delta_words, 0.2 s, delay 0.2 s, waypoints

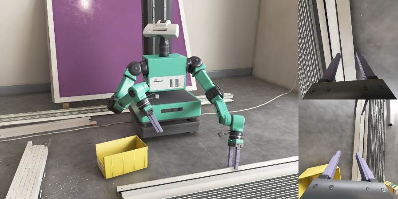R 40 583 1262, 50 83 -25, 22 -41 -89, 50. L 411 761 1199, -15 88 -44, -22 41 89, 51. Camera 791, -1 31 95, 100 2 0

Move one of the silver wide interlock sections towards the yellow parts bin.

R right 0 ccw 1 L left 1 down 5 near 3 tipleft 1
